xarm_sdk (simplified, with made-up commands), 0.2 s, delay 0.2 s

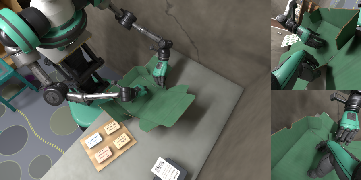R 486 40 817, 1 1 -100, 7 100 1, 78, tips 15 1 124, 21 93 126, 4 95 125, -12 94 122, -28 95 107. L 560 182 869, 47 1 -88, 5 100 4, 12, tips 15 -31 124, 21 -59 126, 4 -59 126, -13 -60 122, -28 -90 109. Base. Camera 754 -345 1755, -28 38 -88, 80 61 1
right.set_servo_cartesian([486.5, 39.9, 816.9, 179.3, 0.5, 176.2])
right.set_gripper_position(691)
right.move_thumb(15.2, 1.1, 124.2)
right.move_index(21.0, 93.2, 125.5)
right.move_middle(3.8, 95.1, 125.4)
right.move_ring(-12.3, 94.3, 121.5)
right.move_little(-27.5, 95.4, 106.8)
left.set_servo_cartesian([560.5, 182.1, 869.1, 177.7, 28.1, 175.8])
left.set_gripper_position(109)
left.move_thumb(15.1, -31.5, 124.5)
left.move_index(20.5, -59.0, 125.8)
left.move_middle(4.2, -58.5, 125.8)
left.move_ring(-12.5, -59.8, 122.0)
left.move_little(-27.9, -90.3, 108.9)
base.move(0.0, 0.0, 0.0)

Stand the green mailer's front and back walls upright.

right.set_servo_cartesian([484.5, 36.9, 802.1, 179.0, -0.2, 176.2])
right.set_gripper_position(703)
right.move_thumb(16.1, 0.1, 125.0)
right.move_index(21.0, 93.0, 125.6)
right.move_middle(3.8, 95.8, 125.6)
right.move_ring(-12.9, 94.4, 121.5)
right.move_little(-28.0, 96.4, 106.4)
left.set_servo_cartesian([561.5, 178.4, 868.5, 177.8, 27.9, 176.0])
left.set_gripper_position(0)
left.move_thumb(15.1, -35.5, 124.5)
left.move_index(21.0, -50.8, 125.4)
left.move_middle(4.2, -51.2, 125.4)
left.move_ring(-12.5, -50.7, 121.1)
left.move_little(-27.7, -90.5, 108.9)
base.move(0.0, -0.1, 0.0)
